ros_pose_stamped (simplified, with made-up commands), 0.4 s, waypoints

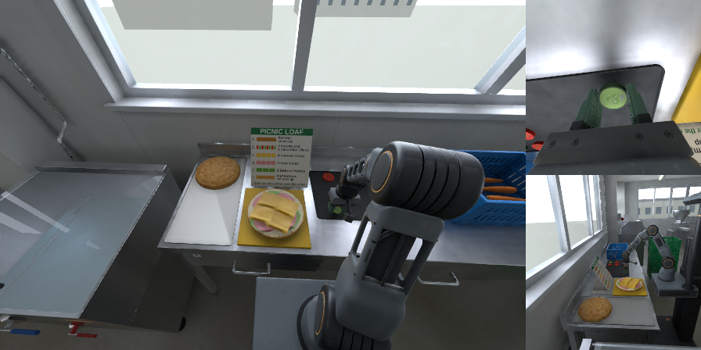R 437 -115 35, 1 0 -100, -5 100 0, 40. Base. Camera 21 170 648, 70 3 -72, 4 -100 0
pose: {position: {x: 0.4367, y: -0.1154, z: 0.0352}, orientation: {x: -0.024, y: 1.000, z: 0.000, w: 0.004}}
gripper: {position: 0.0405}
base: {forward: 0.0000, left: 0.0000, turn_left: 0.000}

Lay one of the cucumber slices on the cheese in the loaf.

pose: {position: {x: 0.4088, y: -0.0514, z: 0.0919}, orientation: {x: -0.091, y: 0.996, z: 0.000, w: 0.006}}
gripper: {position: 0.0396}
base: {forward: 0.0000, left: 0.0001, turn_left: 0.000}
